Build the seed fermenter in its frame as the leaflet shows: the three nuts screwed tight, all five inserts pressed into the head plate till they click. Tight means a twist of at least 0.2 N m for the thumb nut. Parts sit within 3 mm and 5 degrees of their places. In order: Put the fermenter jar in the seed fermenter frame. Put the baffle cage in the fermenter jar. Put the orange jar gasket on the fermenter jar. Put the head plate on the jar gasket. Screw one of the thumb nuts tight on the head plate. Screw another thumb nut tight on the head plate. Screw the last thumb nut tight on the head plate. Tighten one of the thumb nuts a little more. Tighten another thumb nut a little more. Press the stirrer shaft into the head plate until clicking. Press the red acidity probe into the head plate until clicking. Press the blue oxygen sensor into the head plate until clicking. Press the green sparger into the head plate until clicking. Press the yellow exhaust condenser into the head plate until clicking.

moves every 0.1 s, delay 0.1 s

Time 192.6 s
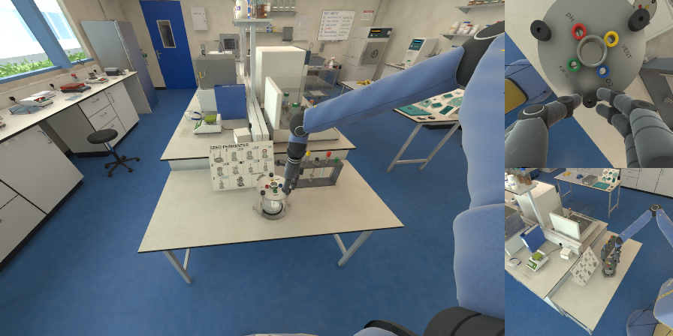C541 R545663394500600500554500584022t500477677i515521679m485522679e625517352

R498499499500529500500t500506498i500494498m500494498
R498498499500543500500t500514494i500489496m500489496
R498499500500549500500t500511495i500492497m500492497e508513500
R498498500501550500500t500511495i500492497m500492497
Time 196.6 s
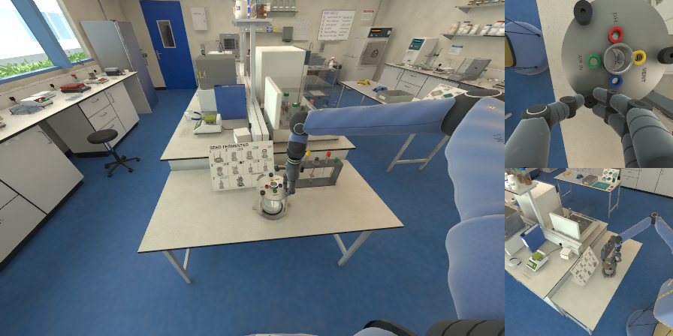C541 R545663394500600500500500600015t500479676i515517678m485518677e636545350

R499497499500476500500t500497500i500504500m500504500e501492499
R500498499500462500500t500495500i500507500m500506500
R500499499500453500500e501496499
R501498500500451500500i500504500
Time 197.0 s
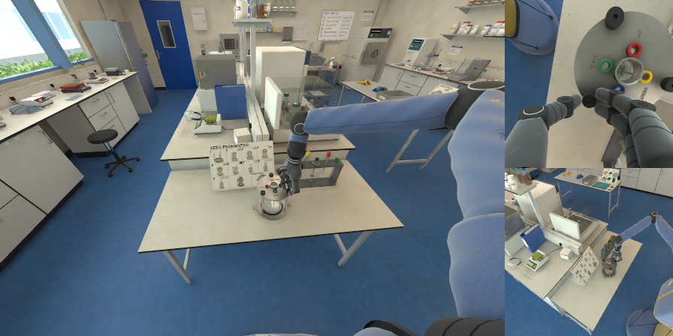C541 R545663394500600500453500588026t500474677i515523678m485523678e636542350

R500498499500451500500e500492499
R500498499500452500500
R499498500500452500500e498492500
R500499500500452500500
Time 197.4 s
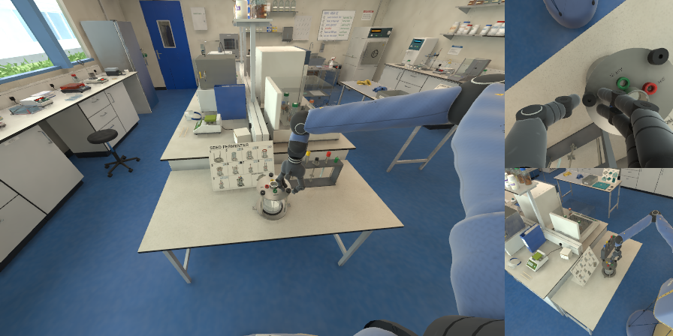C541 R546662394500600500407500537028t500473677i515524678m485525678e635538350

R499498500500451500500e496492501
R499499499500451500500
R499498500500450500500
R500498500500450500500
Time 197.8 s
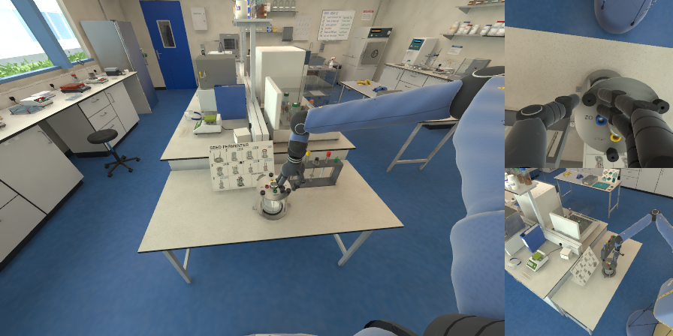C541 R546662395500600500406500466028t500473677i515524678m485525678e634535351

R499498500500452500500
R498498499500453500500
R498499499501452500500
R498499500501450500500
